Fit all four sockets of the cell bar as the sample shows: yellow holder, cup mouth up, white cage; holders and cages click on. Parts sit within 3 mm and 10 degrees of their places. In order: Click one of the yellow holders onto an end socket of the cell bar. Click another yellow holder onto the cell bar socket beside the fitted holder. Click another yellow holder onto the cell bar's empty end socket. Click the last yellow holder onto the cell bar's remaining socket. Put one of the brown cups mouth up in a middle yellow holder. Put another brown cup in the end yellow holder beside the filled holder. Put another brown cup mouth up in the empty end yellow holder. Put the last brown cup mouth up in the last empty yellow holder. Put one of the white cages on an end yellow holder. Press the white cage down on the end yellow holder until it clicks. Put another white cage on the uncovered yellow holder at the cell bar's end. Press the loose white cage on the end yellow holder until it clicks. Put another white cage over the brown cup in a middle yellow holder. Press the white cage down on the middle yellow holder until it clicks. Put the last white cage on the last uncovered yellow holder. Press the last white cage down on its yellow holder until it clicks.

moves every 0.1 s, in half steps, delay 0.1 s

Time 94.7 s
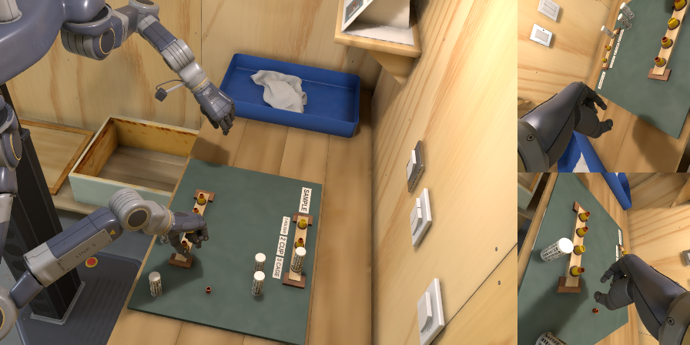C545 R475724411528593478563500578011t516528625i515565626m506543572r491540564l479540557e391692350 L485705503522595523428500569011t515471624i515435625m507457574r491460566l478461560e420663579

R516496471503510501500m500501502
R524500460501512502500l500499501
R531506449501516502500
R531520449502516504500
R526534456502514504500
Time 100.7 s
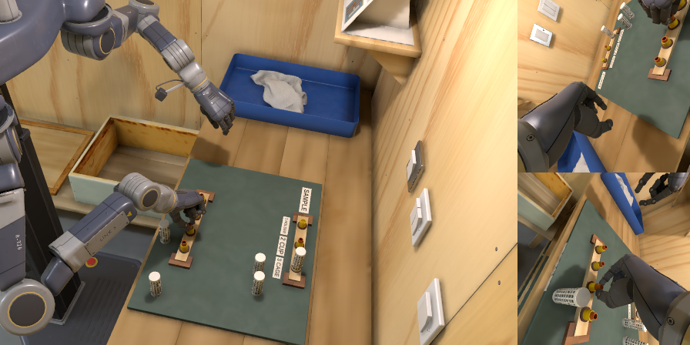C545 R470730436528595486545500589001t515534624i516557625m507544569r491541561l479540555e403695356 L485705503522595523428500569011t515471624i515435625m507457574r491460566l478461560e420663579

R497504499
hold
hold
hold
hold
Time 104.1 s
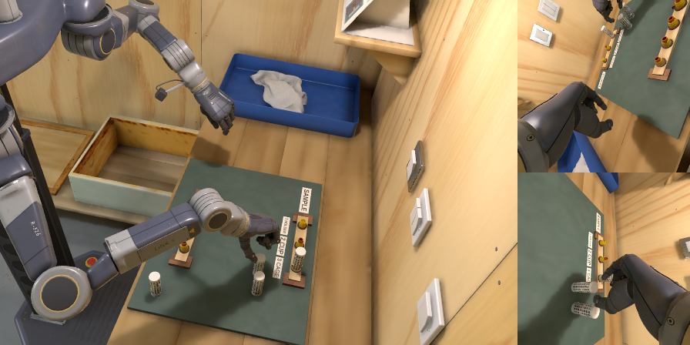C545 R515720409528593476566500576022t515521624i515573625m506544574r490541566l478539559e422682357 L485705503522595523428500569011t515471624i515435625m507457574r491460566l478461560e420663579

R497530499501500502500
R498524501
R498514501
R497506499
hold
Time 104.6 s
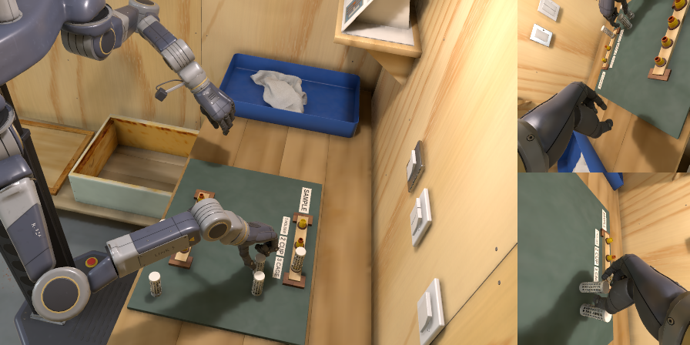C545 R515727409527593476566500576022t515521624i515573625m506544574r490541566l478539559e421686358 L485705503522595523428500569011t515471624i515435625m507457574r491460566l478461560e420663579

hold
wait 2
Rt500504500i500495500
hold
Ri500495500
Rt500503501i500495500
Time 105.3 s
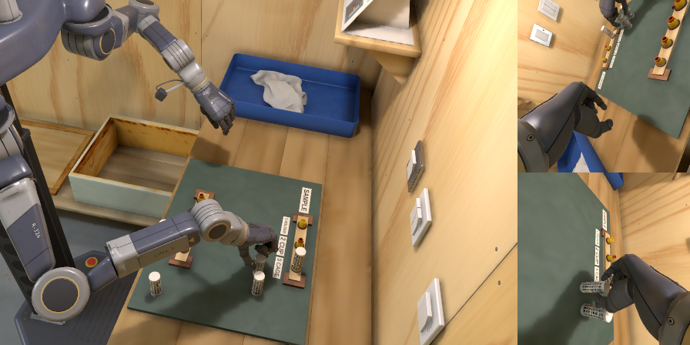C545 R515728409527593476566500576017t515525624i515569625m506544574r490541566l478539559e421686358 L485705503522595523428500569011t515471624i515435625m507457574r491460566l478461560e420663579

Ri500495500
Rt500503500i500495500
Rt500505500i500495500
Rt500502500i500499500
Rt500507498i501494498m500500499
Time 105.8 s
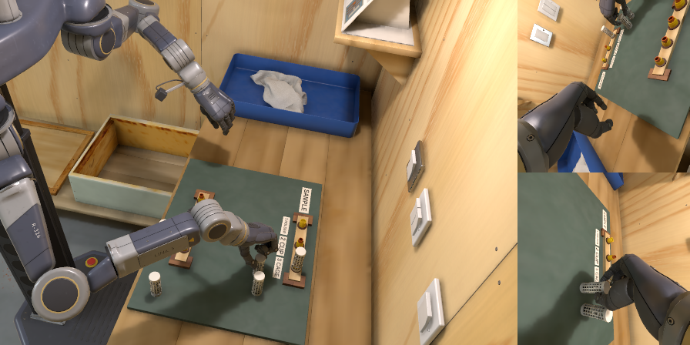C545 R515728409527593476566500576012t515527625i515564626m506544574r490541566l478539559e421686358 L485705503522595523428500569011t515471624i515435625m507457574r491460566l478461560e420663579

Rt501512497i502489496m500500497r500500497l501500497
Rt501515496i502485495
Rt501514496m500500497
R497488499m500500497r500500497l501501498
R497466499t501514496m500500497l501501498e507482492
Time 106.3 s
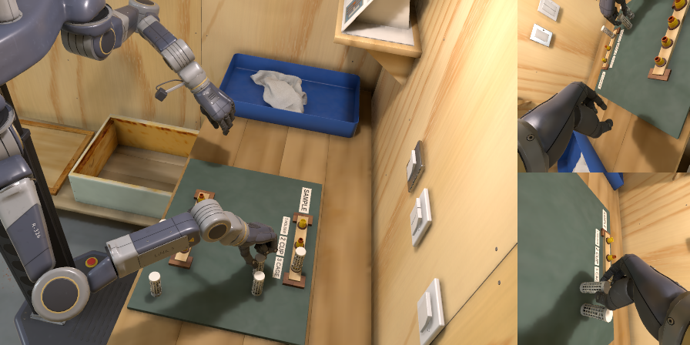C545 R515727409527593476566500576010t515529624i515563625m506544571r490540563l479539556e421686358 L485705503522595523428500569011t515471624i515435625m507457574r491460566l478461560e420663579

R490446503m500500497r500500497l501501498e509474486
R474432507500496500500m500500497r500501497l500500498e502474483
R450434513500494500500e489484479
R422452519500492500500m500500497r500501497l500500498e472498477
R404476525500490500500e457512480
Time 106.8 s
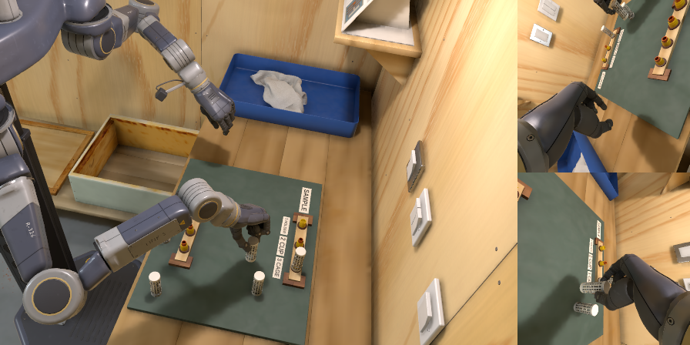C545 R507712412528593477563500578010t515529624i515563625m506544567r490541559l479540553e421681354 L485705503522595523428500569011t515471624i515435625m507457574r491460566l478461560e420663579

R397496528500488500500m500500497r500501498l500501498e449522485
R397506528501488502500e446526488
R397510528501490502500e446528493
R403512527500492500500e446526497
R415512523498494501500
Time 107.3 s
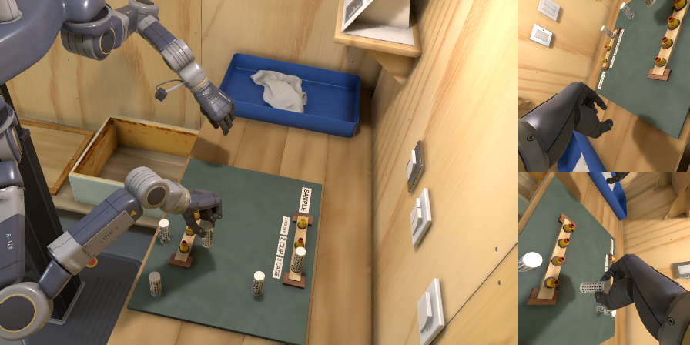C545 R479712419531593480555499584010t515529624i515563625m506544564r490542556l478541551e406687350 L485705503522595523428500569011t515471624i515435625m507457574r491460566l478461560e420663579

R436510516499496503500
R462512509501498502500
R482510505
hold
hold
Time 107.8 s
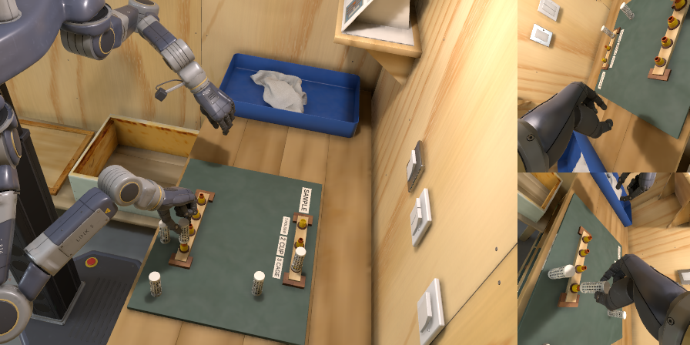C545 R467715423531593481553500585010t515529624i515563625m506544564r490542556l478541551e397691350 L485705503522595523428500569011t515471624i515435625m507457574r491460566l478461560e420663579

R497500499
R497500499
hold
hold
R496506497
R495514496
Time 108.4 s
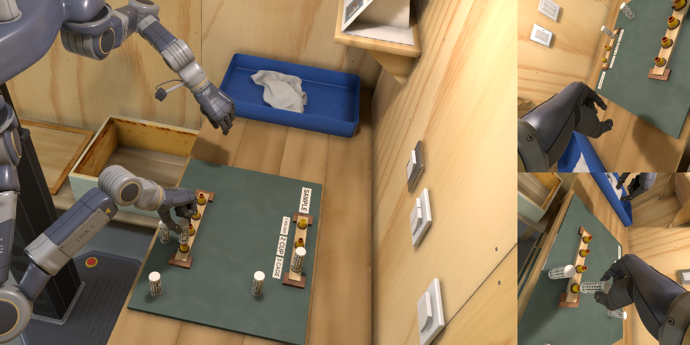C545 R467715423531593481553500585010t515529624i515563625m506544564r490542556l478541551e397691350 L485705503522595523428500569011t515471624i515435625m507457574r491460566l478461560e420663579

R496518497
R497518499499500498500
R497518499
R497518499
R497518499
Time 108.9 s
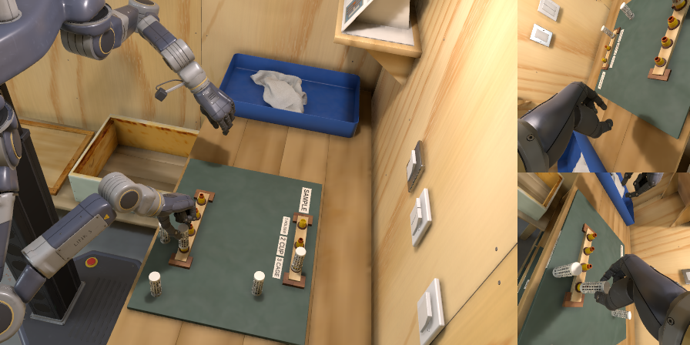C545 R467720422531593481553500585010t515529624i515563625m506544564r490542556l478541551e393693351 L485705503522595523428500569011t515471624i515435625m507457574r491460566l478461560e420663579

R498514501
R498508501
hold
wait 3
Rt500507498i501493498
Rt501500500i500499500
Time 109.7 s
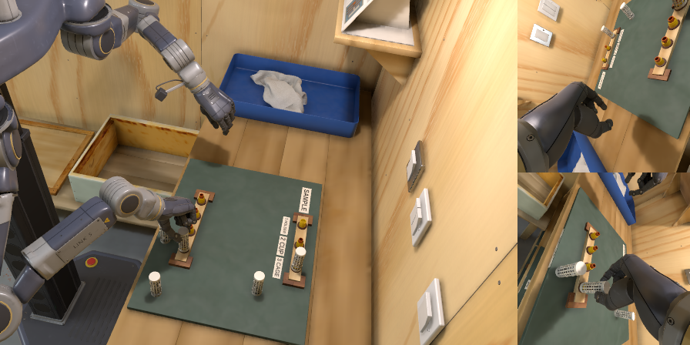C545 R467723422531593481553500585010t515529624i515563625m506544564r490542556l478541551e391694351 L485705503522595523428500569011t515471624i515435625m507457574r491460566l478461560e420663579

Rt500499500i500502500
Rt500498500i500503500
Rt500497500i500504500
Rt500494500i500506500m500500502r500499502l500499501
Rm500500506r500499504l501497503
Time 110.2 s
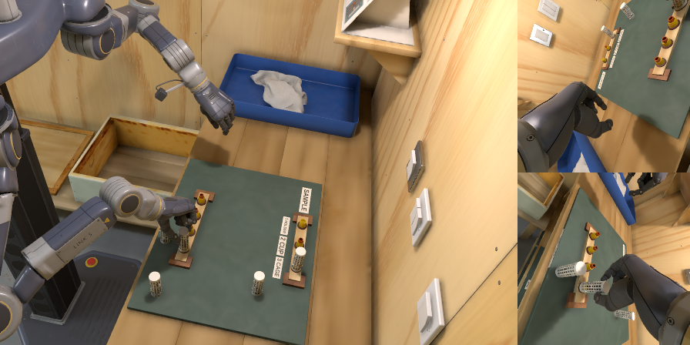C545 R467723422531593481553500585015t516526624i515567625m506544564r490542556l478541551e391694351 L485705503522595523428500569011t515471624i515435625m507457574r491460566l478461560e420663579

Ri500504500m500499507l501498505
Rm500499507r500499507l500499503
Rm500500505r500499505l500500502
R498504496m500500502r500499504l500500502
R499514494m500500502r500500502
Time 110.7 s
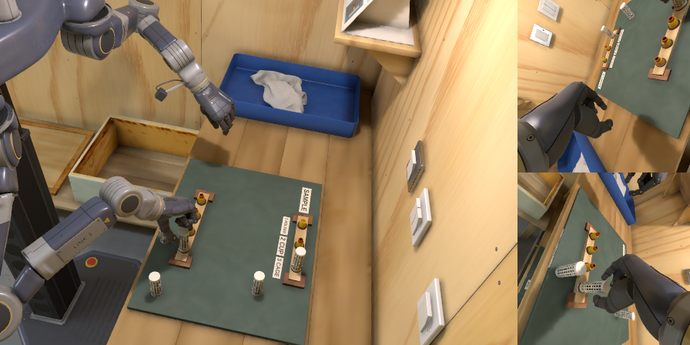C545 R467723422531593481553500585022t516521624i515572625m506543573r490540564l478539556e391694351 L485705503522595523428500569011t515471624i515435625m507457574r491460566l478461560e420663579

R499518494
R498518496l501500502
R496518497
R494524494m500501501
R494532489l500500501
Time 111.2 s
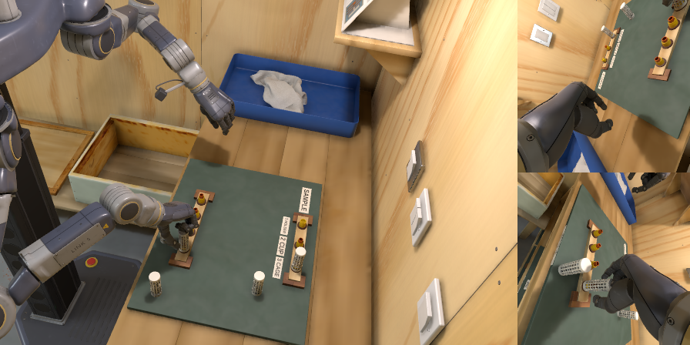C545 R467726422533593482553498585022t516521624i515572625m507543572r490540566l479539559e389694351 L485705503522595523428500569011t515471624i515435625m507457574r491460566l478461560e420663579

R493540488
R492544486m499499505
Rm499499506
R493536488
R496524493m499498507
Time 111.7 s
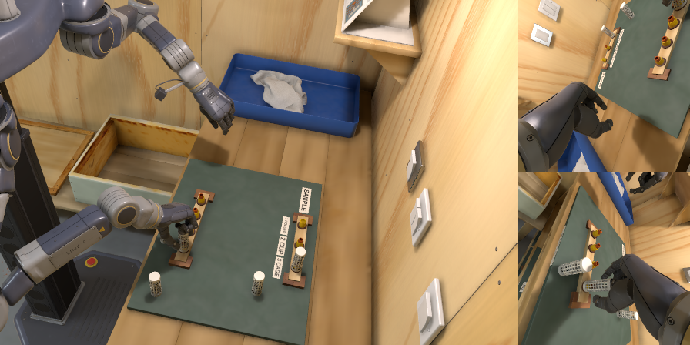C545 R467727422535592483553496585023t516521624i515572625m507545570r490540566l479539559e386694351 L485705504523595523428500569011t515471624i515435625m507457574r491460566l478461560e420663579

R498512496m499498507
R497500499
R499490503m499499505
R499482507
R497482506
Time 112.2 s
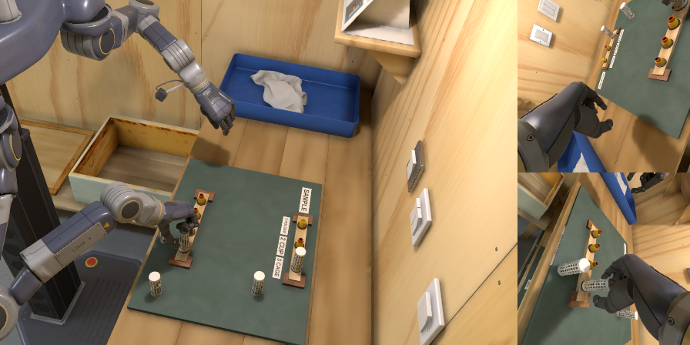C545 R468725422531593481553499585021t516521624i515572625m506542577r490540566l479539559e390694351 L486705503522595523428500569011t515471624i515435625m507457574r491460566l478461560e421663579

R495490503m500500499
hold
hold
Rm501501499
hold
Rm500501499
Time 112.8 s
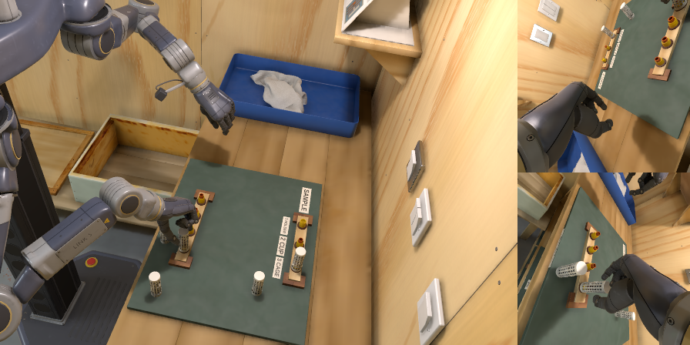C545 R467723422531593481553500585022t516521624i515572625m506543576r490540566l479539559e391694352 L485705503522595523428500569011t515471624i515435625m507457574r491460566l478461560e420663579

Rt500505500i500495500m500501499
hold
Ri500495500
Rt500504500i500495500
Rt500504500i500495500
Rt499504500i500495500
